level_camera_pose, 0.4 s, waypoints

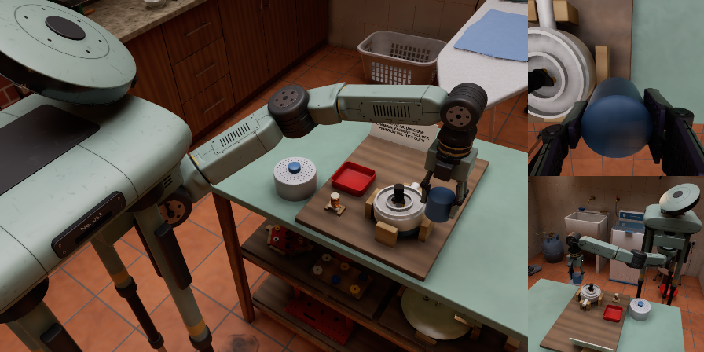R 319 708 679, -1 100 0, 80 1 -60, 54. Camera 1696, -7 66 75, 99 10 0
R580677420499600500580501440054

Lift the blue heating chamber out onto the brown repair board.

R589696408500600500580500440041
